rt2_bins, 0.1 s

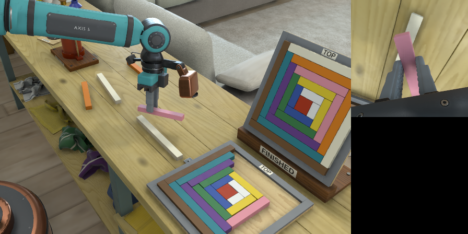R 692 -207 81, -12 -9 -99, 76 63 -15, 21. Base. Camera 329 -1047 719, 37 71 -60, 88 -47 -1

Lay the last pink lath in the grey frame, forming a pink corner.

0 134 110 128 128 130 121 255 128 128 128
